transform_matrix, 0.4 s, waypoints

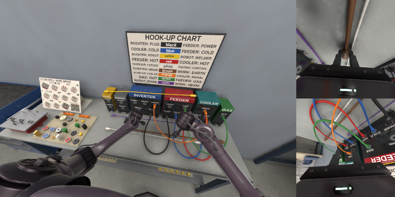R 545 -119 1101, 57 -36 -74, 56 83 2, 36. L 498 338 904, -9 49 -87, -98 -18 0, 23. Base. Camera 135 26 1608, 71 24 -66, 32 -95 0
right matrix: -0.609 0.556 0.565 0.545 0.423 0.831 -0.362 -0.119 -0.671 0.019 -0.741 1.101; gripper: 0.036
left matrix: 0.157 -0.984 -0.089 0.498 -0.852 -0.181 0.491 0.338 -0.499 -0.001 -0.866 0.904; gripper: 0.023
base: 0.000 0.000 0.000

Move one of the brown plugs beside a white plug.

right matrix: -0.609 0.556 0.565 0.545 0.422 0.831 -0.362 -0.118 -0.671 0.018 -0.741 1.102
left matrix: 0.155 -0.985 -0.072 0.499 -0.854 -0.170 0.492 0.391 -0.497 -0.015 -0.868 0.919; gripper: 0.000
